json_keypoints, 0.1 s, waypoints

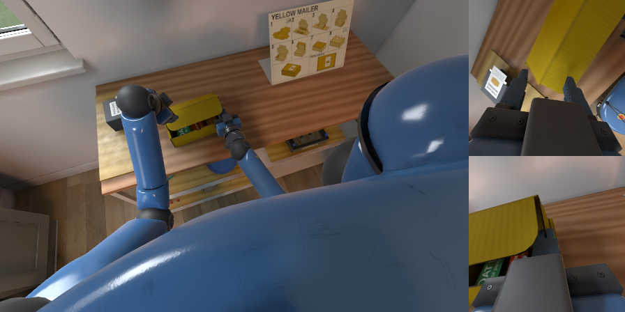R 572 -187 114, 99 -5 -13, -6 -100 -5, 2. L 559 4 225, 50 -21 -84, -85 -30 -43, 62. Base. Camera 84 -26 767, 37 -18 -91, -43 -90 0
{"right": {"points": [453.6, -181.2, 129.5, 573.1, -176.5, 114.5, 571.8, -198.2, 113.3]}, "left": {"points": [499.8, 29.6, 326.4, 524.5, -8.3, 208.0, 594.2, 16.2, 242.9]}, "base": [0.0, 0.0, 0.000]}

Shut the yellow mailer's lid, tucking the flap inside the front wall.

{"right": {"points": [454.4, -180.2, 130.5, 573.5, -177.3, 113.1, 572.2, -197.2, 111.9]}, "left": {"points": [507.2, 3.9, 327.3, 525.1, -24.7, 205.1, 597.9, -11.6, 240.0]}, "base": [-0.1, 0.2, 0.000]}
